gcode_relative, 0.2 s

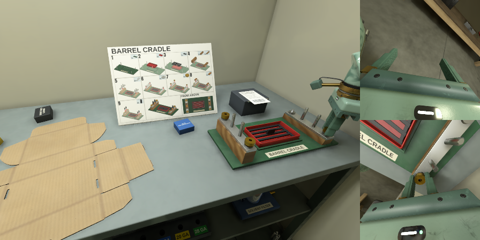R 511 -592 914, 0 0 -100, 76 -65 0, 25. L -113 357 383, -86 -8 -51, -27 91 31, 110. Base. Head -14 34. Camera 223 -22 1238, 80 -20 -56, -25 -97 0

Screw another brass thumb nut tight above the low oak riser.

T1 G91 G1 X0.2 Y0.8 Z-0.1 A0.1 B-0.1 C-23.7 S19.6
